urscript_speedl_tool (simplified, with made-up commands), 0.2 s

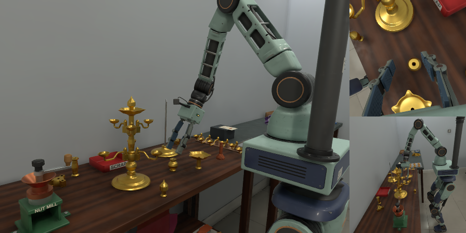R 12 304 988, -41 88 -25, -53 0 85, 63. Base. Camera 413, 1 18 98, 100 -3 0

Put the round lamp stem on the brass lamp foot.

speedl(in_tool([-0.046, 0.029, 0.071, 0.00, 0.00, 0.00]), a=5)
rq_move(139)
set_base([0.000, 0.000, 0.00])
